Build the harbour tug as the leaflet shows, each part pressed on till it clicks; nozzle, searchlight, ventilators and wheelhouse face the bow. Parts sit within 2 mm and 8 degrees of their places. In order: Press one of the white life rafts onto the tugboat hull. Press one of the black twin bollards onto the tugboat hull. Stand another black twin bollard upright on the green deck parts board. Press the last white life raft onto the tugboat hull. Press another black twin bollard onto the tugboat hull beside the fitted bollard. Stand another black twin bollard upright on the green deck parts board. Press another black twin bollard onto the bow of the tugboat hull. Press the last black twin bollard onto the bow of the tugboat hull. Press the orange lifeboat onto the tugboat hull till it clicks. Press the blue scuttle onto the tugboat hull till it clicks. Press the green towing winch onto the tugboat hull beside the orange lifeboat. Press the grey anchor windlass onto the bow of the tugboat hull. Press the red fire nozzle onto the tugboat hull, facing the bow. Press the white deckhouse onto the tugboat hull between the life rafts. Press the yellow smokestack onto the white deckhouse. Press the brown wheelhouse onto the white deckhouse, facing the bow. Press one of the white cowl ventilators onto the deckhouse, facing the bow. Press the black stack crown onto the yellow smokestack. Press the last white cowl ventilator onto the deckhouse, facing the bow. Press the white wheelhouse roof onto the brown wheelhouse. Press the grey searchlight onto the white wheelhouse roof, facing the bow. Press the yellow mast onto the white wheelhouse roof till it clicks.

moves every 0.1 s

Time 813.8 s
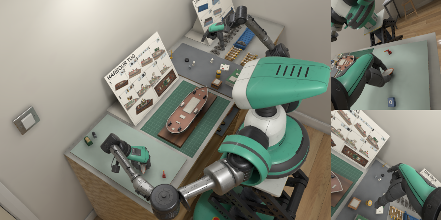C550 R563723547500600500416500555072t515488623i515606624m506544574r491540566l479539560e646732537 L478777401506600500401506491000t515464624i516440625m507457568r491460560l479460554e504724340

L511465516500489500500
L520464529500484500500m500500497r499499498l500499498e501489498
L529468539500480500500
L535476548500477500500
L537484551500475500500m500499498r500499499l500499499
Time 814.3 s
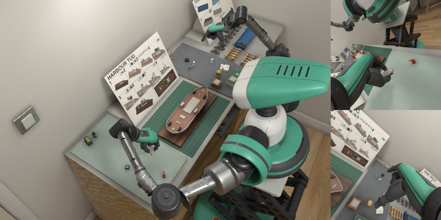C550 R563723547500600500416500555072t515488623i515606624m506544574r491540566l479539560e646732537 L489762416505600501407505463000t515464624i516440625m507456564r490459557l478459552e504720340

L537491553501474500500e498496504
L538495553501474500500e497495506
L538499553501475500500m500499500r500498499e495496511
L538503552501476500500e493497516
L534507547502480500500e493497518
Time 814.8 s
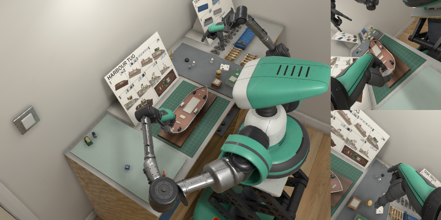C550 R563723547500600500416500555072t515488623i515606624m506544574r491540566l479539560e646731537 L508760443504600501432504427001t515464624i516440625m507455563r490457556l478458551e502718345

L529510540502484500500e493497518
L521511529501489500500e494499516
L514512518501493500500
R500499500 L506508509
L502504503501499500500
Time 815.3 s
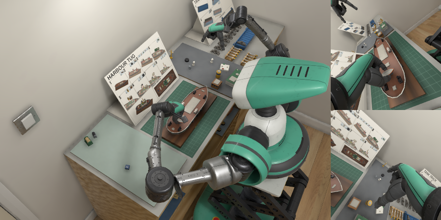C550 R563723547500600500416500555072t515488623i515606624m506544574r491540566l479539560e646732537 L517765457503600503446504416001t515464624i516440625m507455563r490457556l478458551e499718353

hold
hold
hold
hold
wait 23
L500500500499499500500
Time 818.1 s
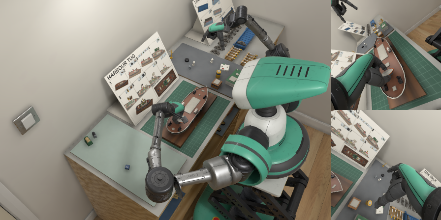C550 R563723547500600500416500555072t515488623i515606624m506544574r491540566l479539560e646732537 L517765457503600503446505416001t515464624i516440625m507455563r490457556l478458551e499718353

L500501500
L500503500499499500500
L500504500
L501503500
L501503500
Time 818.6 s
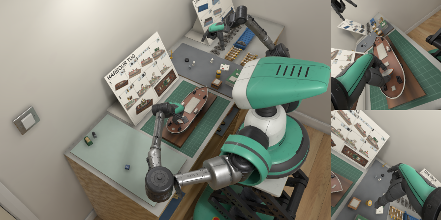C550 R563723547500600500416500555072t515488623i515606624m506544574r491540566l479539560e646732537 L517767457503600502448504415001t515464624i516440625m507455563r490457556l478458551e499718353

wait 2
Lt502486495i502513495
L500500500t501495499i501505499
Lt500501500i500499500
Lt500501500i500499500
Lt500502500i500498500
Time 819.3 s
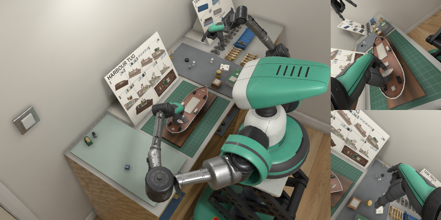C550 R563723547500600500416500555072t515488623i515606624m506544574r491540566l479539560e646732537 L517767457503600502448504415004t515465624i516438625m507455563r490457556l478458551e499718353

Lt500502500i500498500
Lt500507500i500495500m500501502r500501501l500501501
Lt500509500m500499504r500501502l500500503
Lt500509500i500498500m500500506r500502506l500501504
Lt500507500m499500506r500501504l501502506
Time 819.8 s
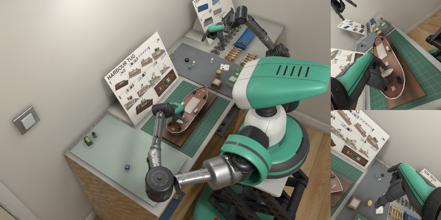C550 R563723547500600500416500555072t515488623i515606624m506544574r491540566l479539560e646732537 L517767457503600502448504415014t515473624i516433625m507455568r490459560l478459554e499718353

Lt500505500r500503504l501502503
L501499500t500504501r500502503
Li499500500m500500502r500501503l500500502
L500498500t500501501m500500502
L500497500t500499500m500500502
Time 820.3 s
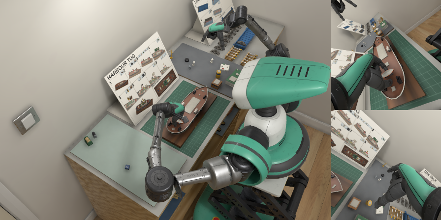C550 R563723547500600500416500555072t515488623i515605624m506544574r491540566l479539560e646732537 L517766457503600502447503415018t515477625i515433625m506456572r490461564l478460559e499718353

L500495500t500497500m500500502r500499501l500501501
L500492500t500497500r500499501
L501490500501500500500t500497500r500499501
L501489499502500500500m500501501r500500501
L501493499l501500500
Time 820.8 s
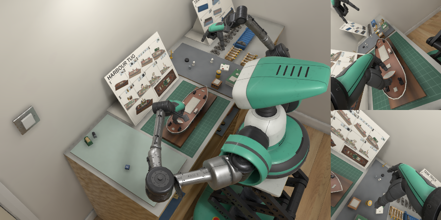C550 R563723547500600500416500555072t515488623i515606624m506544574r491540566l479539560e646732537 L518762457503600504447505415014t515474625i515433625m506456574r490460566l478461559e499717353

hold
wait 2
Lt500496500i500503501
Lt500494500
Li501505500
Lt500495500i501507500
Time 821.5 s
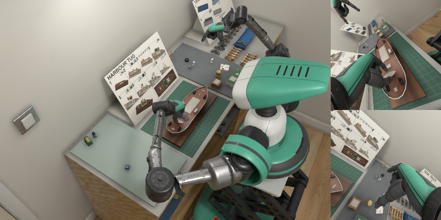C550 R563723547500600500416500555072t515488623i515606624m506544574r491540566l479539560e646732537 L518762457503600504447505415008t515469625i515436626m506457574r490460566l479461559e499717353

L500500500t500495500i501507500
Lt499495500i500506500
Lt500498499i500504499
Lt500493498i501509497m500500499r500500499l500500499
Lt500499500i500501500m500500501r499500500l500500501
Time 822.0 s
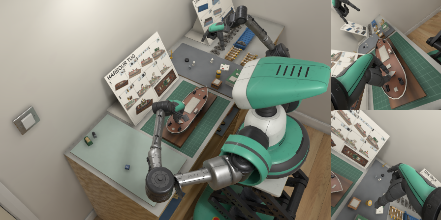C550 R563723547500600500416500555072t515488623i515606624m506544574r491540566l479539560e646732537 L518762457503600504447505415000t515463624i516446625m506457574r490460566l479461559e499717353

L500500500l500500501
L500501500t500501501m500500501r500500501l500500501
hold
L500502499i500499500
L500502499
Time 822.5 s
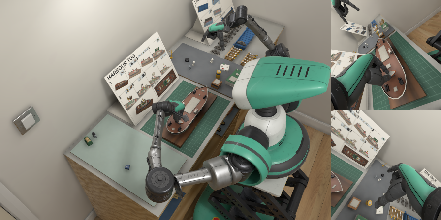C550 R563723547500600500416500555072t515488623i515605624m506544574r491540566l479539560e646732537 L517763457503600504447505415000t515462625i516444626m506457575r490460566l479461560e499717352

L500504499
L501505500
L501507500
L501508500
L500509500t500501500
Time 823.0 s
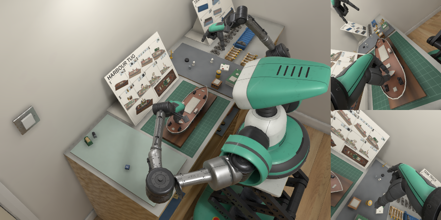C550 R563723547500600500416500555072t515488623i515606624m506544574r491540566l479539560e646732537 L518763457503600504448505415000t515462624i516444625m506457575r490460566l479461560e499718352

L500509500
hold
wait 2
L501505500t500508501i499493500
L500501499t500515500i498486499
L500499500t500522500i498480499
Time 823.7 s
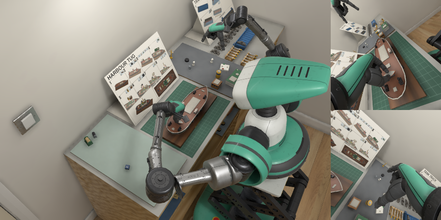C550 R563723547500600500416500555072t515488623i515606624m506544574r491540566l479539560e646732537 L518764457503600504447505415001t515464623i516440625m506457575r490460566l479461560e499718353

L500497499t501522500
L501496500t500507500i500495500
L501495499t500498500i500502501
L500491500t500494501e501493498
L498486499
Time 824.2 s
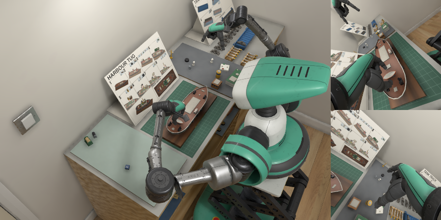C550 R563723547500600500416500555072t515488623i515606624m506544574r491540566l479539560e646732537 L518761457503600504448505415023t515480624i515427625m506457575r490460566l479461560e499717352

L493485495500499500500t500498500i500502500
L487490487
L475494477500497500500
L465500468499495500500
L458505461498492501500
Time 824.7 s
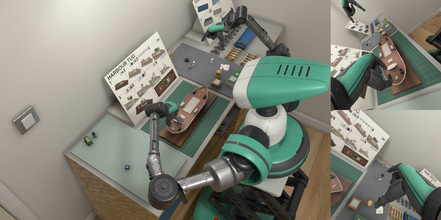C550 R563723547500600500416500555072t515488623i515606624m506544574r491540566l479539560e647731537 L508757448503600504451505413020t515478624i515429625m506457575r490460566l479461560e502717344

L454509458498491501500
L453510456498491500500
L453510456498491500500
L453510457498490501500
L453510457498490501500
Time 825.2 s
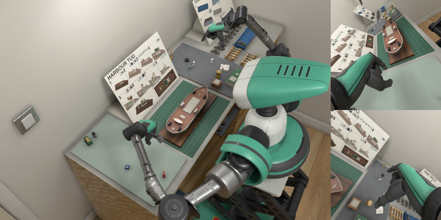C550 R563723547500600500416500555072t515488623i515606624m506544574r491540566l479539560e647731537 L484762426502600502466503406020t515478624i515429625m506457575r490460566l479461560e511720330

L454512457498490501500
L456515458498491501500
L461518463498493501500
L468519471498494501500
L479518481499496501500e501500498
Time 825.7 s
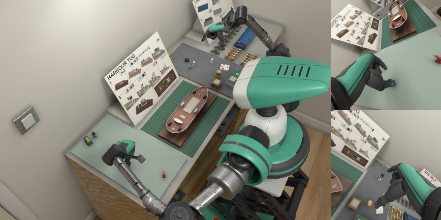C550 R563723547500600500416500555072t515488623i515606624m506544574r491540566l479539560e647731537 L464770406501600500480500402020t515478624i515429625m506457575r490460566l479461560e514722325

L489516489e500497499
L495509495500499500500e500499500
hold
hold
hold
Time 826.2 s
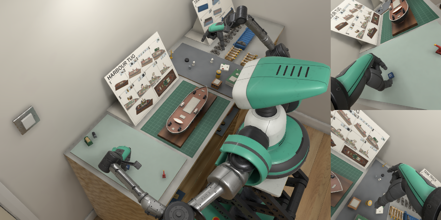C550 R563723547500600500416500555072t515488623i515606624m506544574r491540566l479539560e646732537 L460774403501600500482500402020t515478624i515429625m506457575r490460566l479461560e514721325

hold
L500504501t500496500i500506500
L500508501499500501500
L500511500t500496500i500506500
L500512500t500496500i501506500
L500510499t500496500i501506500
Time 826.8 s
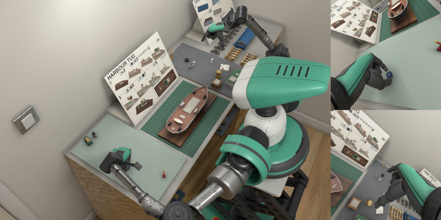C550 R563723547500600500416500555072t515488623i515605624m506544574r491540566l479539560e646732537 L460778403500600499482499402012t515473624i515435626m506457575r490460566l479461560e514722325

L500507500t500496500i501506500
L500503500t499496500i500506500
Lt500501500i500501500
Lt500495499i500505498m500500499r500500499l500500499
Lt501490497i502510496m500500497r500500497l501500497
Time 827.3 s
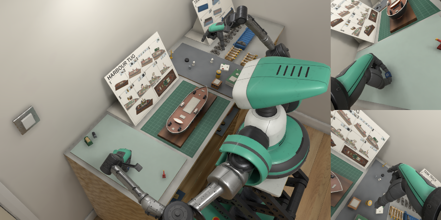C550 R563723547500600500416500555072t515488623i515606624m506544574r491540566l479539560e646732537 L460780403500600499482499402007t515471624i516441625m506457574r490460566l479461560e514722325

Lt501486496i502513495
Lt501487496i502511496m500500497r500500497l501499497
Li502512496m500500497r500500497l501500497
Lm500500497r500500497
Lm500500497r500500497l500500498
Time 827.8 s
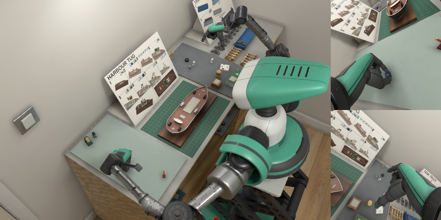C550 R563723547500600500416500555072t515488623i515606624m506544574r491540566l479539560e646732537 L460780403500600499482499402006t515470624i516441625m506456569r490460561l479461555e514722325

L501496500
L502488501m500500497r500499497l500500498
L507479507500502500500
L516471515500504500500m500500497l500499498
L528469524500506500500
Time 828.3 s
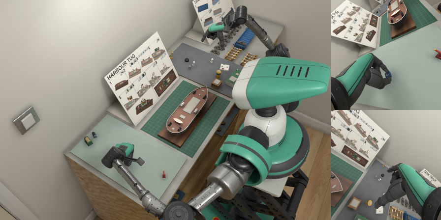C550 R563723547500600500416500555072t515488623i515606624m506544574r491540566l479539560e646732537 L465771407500600499479499402006t515469624i516441625m507456565r491460558l479460552e514721325

L538472532500508500500m500500497r499499499
L544478537500510500500
L546483539500510500500t502488497m500499498l500499499
L547488540500510499500r500499499e489494514
L548491541500510499500e486494519
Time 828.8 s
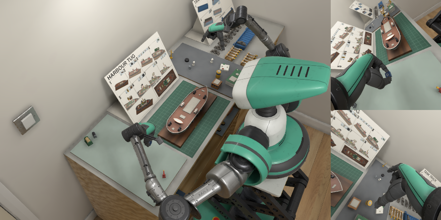C550 R563723547500600500416500555072t515488623i515606624m506544574r491540566l479539560e646732537 L487762427500600498463498407006t516469624i516441625m507455563r490458557l478459551e511719330

L548494540500510500500e485494523
L548499539500510500500e484496526
L543500537501509500500
L537505531501507499500
L527506523501505499500
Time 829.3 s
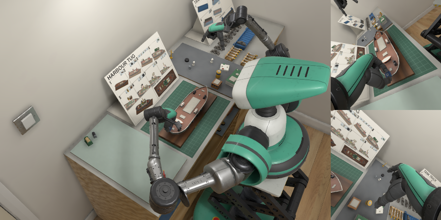C550 R563723547500600500416500555072t515488623i515606624m506544574r491540566l479539560e646732537 L509762445499600498449498414006t516469624i516441625m507455563r490458556l478459551e503717343

L518509515
L510508507500501500500
L504504503
hold
hold
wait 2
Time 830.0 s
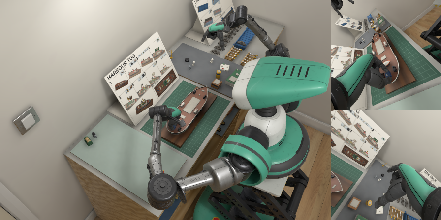C550 R563723547500600500416500555072t515488623i515606624m506544574r491540566l479539560e646732537 L512765448499600498448498415006t516469624i516441625m507455563r490458556l478459551e501718347

hold
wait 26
L500501499501500499500
L499502498502500499500
L499503498502500499500
L499503499
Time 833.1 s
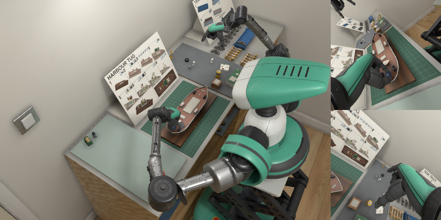C550 R563723547500600500416500555072t515488623i515606624m506544574r491540566l479539560e646732537 L512765448501600500448500415006t516469624i516441625m507455563r490458556l478459551e501719346

L500503500
L500503500
hold
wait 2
Lt501493498i501508498r500499500
L500500499t500499500i500501500r500499500
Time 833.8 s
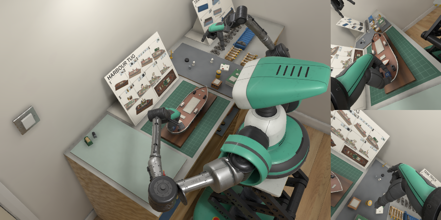C550 R563723547500600500416500555072t515488623i515605624m506544574r491540566l479539560e646732537 L512766448501600500448500415007t516470624i516441626m507455563r490458556l478459551e501719345

L499499499t500501500i500499500r500501500
L499499499t500502500i500499500r500501500
L499499499t500503500i500499499
L500498499t500504500i500498499
L500496499t500505500
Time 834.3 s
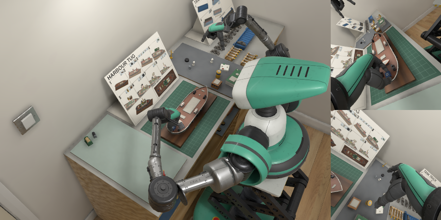C550 R563723547500600500416500555072t515488623i515605624m506544574r491540566l479539560e646732537 L512766448501600500448500415010t515471624i516437625m507455563r490458556l478459551e502719345

L500495499t500505501
L499494498t500502500i499497500m500500502r500501502l500501501
L498493496501500500500t500499500m500503504r500502503l501503503
L495495493502500499500t500498500m500501507r500501506l501502505
L493499490503500498500m500500504
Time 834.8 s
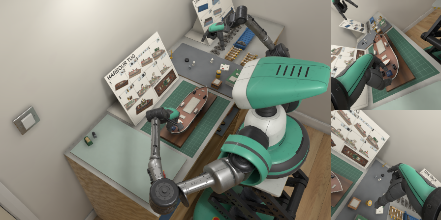C550 R563723547500600500416500555072t515488623i515606624m506544574r491540566l479539560e646732537 L510763445501600502448502415013t515473624i515434625m507457568r490460561l479461555e502719343

L494501491m500500503r500501503l500500502
L496501494501500499500m499499504r500500502l500500502
L499501497r500499503
L500502499m500499505r500499503
L500503500m500500502l500500502
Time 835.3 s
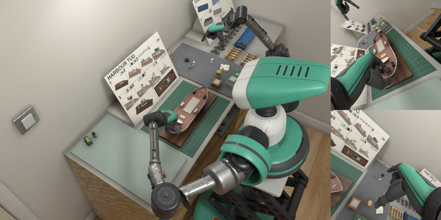C550 R563723547500600500416500555072t515488623i515606624m506544574r491540566l479539560e646732537 L509764443503600503448504415013t515473624i515434625m506456573r490460565l479461558e504720340

L500504500m500500502
L500506500
L500507500e500498500
L500509499i500500501
L499510499i500499501
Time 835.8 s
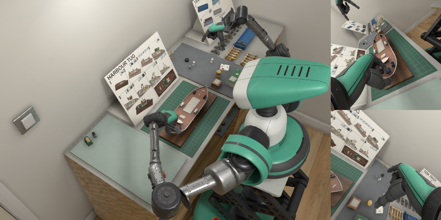C550 R563723547499600500416499555072t515488623i515605624m506544574r491540566l479539560e646732537 L509765444503600505448506415012t515473624i515435625m506457574r490460566l478461559e504719340

L499510499
hold
hold
L499507498t499505500i499491501
L499503498t499511500i499484501
L500501499t500513500i500478501
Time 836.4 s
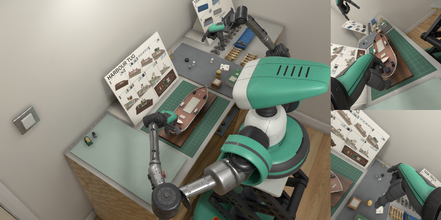C550 R563723547500600500416500555072t515488623i515605624m506544574r491540566l479539560e646732537 L509765443503600504448506415018t515477624i515433625m506456574r490460566l478461559e504719340

L501499500i500477500
L501498501i500482499
L500496500t500502500i500501500
L498492500i500508500
L495488499
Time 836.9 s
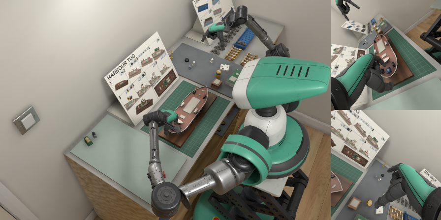C550 R563723547500600500416500555072t515488623i515606624m506544574r491540566l479539560e646732537 L509763443503600503448504415036t515487624i515415625m506456574r490460566l478461559e504719340

L484488499500497500500i500505500
L472491499499492500500
L456494500498486500500
L445497500498481501500e498496505
L438501500497477501500e497495507
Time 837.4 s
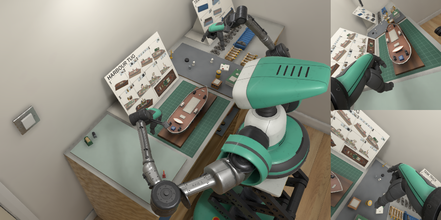C550 R563723547500600500416500555072t515488623i515606624m506544574r491540566l479539560e646732537 L489759443502600502467502406034t515487624i515420625m506456574r490460566l478461559e504718341

L436503501497474502500e496496509
L435505500498473502500e496498509
L435505498499473502500e495498511
L435505496499473501500e496498511
L435505494500473501500e494498515
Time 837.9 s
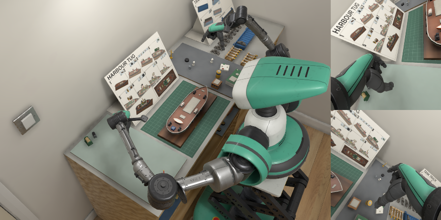C550 R563723547500600500416500555072t515488623i515606624m506544574r491540566l479539560e646732537 L456761441502600499514499401034t515487624i515420625m506456574r490460566l478461559e501716346

L435506494500473501500
L435508494500474501500
L435509494500475501500
L437511494500477501500
L445513495500480501500
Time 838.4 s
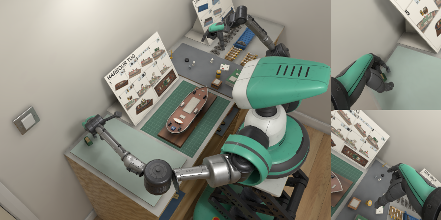C550 R563723547500600500416500555072t515488623i515605624m506544574r491540566l479539560e646732537 L424765438503600500554499416034t515487624i515420625m506456574r490460566l478461559e497717359

L454515496500484501500
L468516497499489502500
L480514498499493502500
L491509499
hold
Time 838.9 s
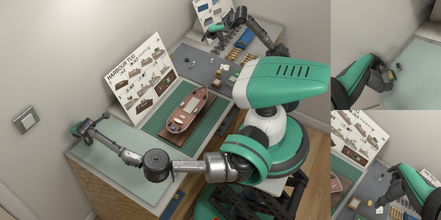C550 R563723547500600500416500555072t515488623i515606624m506544574r491540566l479539560e646732537 L411771436502600500566499424034t515487624i515420625m506456574r490460566l478461559e496721372

hold
L500500500
hold
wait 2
L500504500t500496500i500505500
L499508500
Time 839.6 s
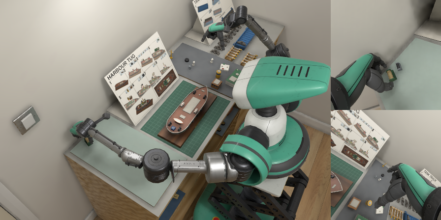C550 R563723547500600500416500555072t515488623i515605624m506544574r491540566l479539560e646732537 L411772436501600500565499424031t515485624i515422625m506456574r490460566l478461559e496721372

L498512500t500496500i500505500
L498511500501500500500t500496500i500505500
L500509499t500496500
L500506499t500496500i500505500
L500503500t500496500i500504500
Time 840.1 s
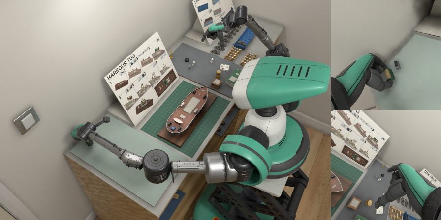C550 R563723547500600500416500555072t515488623i515606624m506544574r491540566l479539560e646732537 L411777436501600500565500424023t515480624i515428625m506456574r490460566l478461559e496724373

Lt500496500i500505500
Li500503499
Lt501488497i501512497m500500498r500500498l501499499
Lt502480495i502520494m500500497r500500497l501499497
Lt502478494i503522494m500500497
Lt502478494i503522493m500500497r500500497
